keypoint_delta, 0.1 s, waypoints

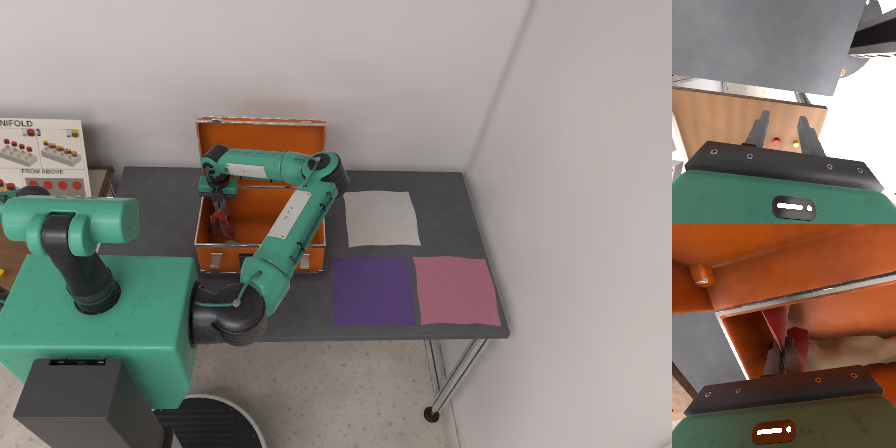R -276 1201 1037, -7 100 0, 100 7 2, 5. L -649 1139 784, 0 100 -1, 2 -1 -100, 42. Base. Camera 1329, 6 77 64, 100 -8 0

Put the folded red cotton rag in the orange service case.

R510519500486498500494501500 L499500500503500501502500501 B500500500
